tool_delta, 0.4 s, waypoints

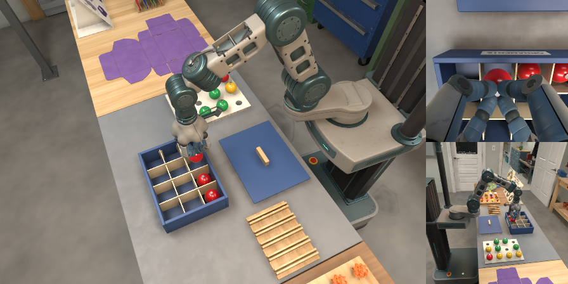R -114 797 535, 1 100 0, -36 1 -93, 7, tips 0 -13 157, 13 0 157, 0 13 157, -12 0 157. Base. Camera 931, -5 82 57, 100 7 0

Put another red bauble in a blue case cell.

R499505556499500500493t500502500i498500499m500497499r503500498 B500500500
